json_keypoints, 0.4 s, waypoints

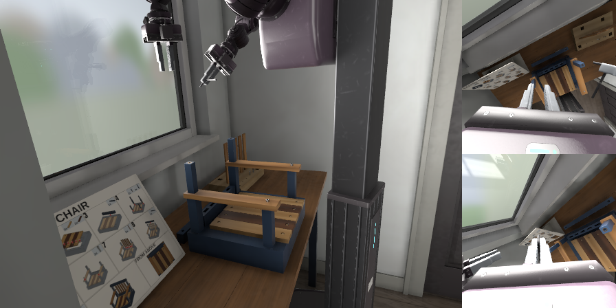R 410 71 527, 25 67 -70, -25 -66 -71, 4. L 402 239 579, 0 0 -100, -24 -97 0, 20. Base. Camera -338 777 546, 65 -71 -29, -75 -66 -7
{"right": {"points": [380.0, -8.5, 611.2, 413.2, 79.4, 535.5, 407.2, 63.3, 518.2]}, "left": {"points": [402.5, 239.7, 698.7, 397.6, 219.8, 578.7, 407.2, 259.1, 578.6]}, "base": [0.0, 0.0, 0.000]}

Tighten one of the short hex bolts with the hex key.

{"right": {"points": [381.2, -11.8, 610.9, 413.6, 74.8, 533.8, 408.7, 61.7, 519.5]}, "left": {"points": [404.0, 236.2, 698.8, 398.7, 216.6, 578.8, 408.4, 256.0, 578.8]}, "base": [-44.3, 29.5, 0.076]}
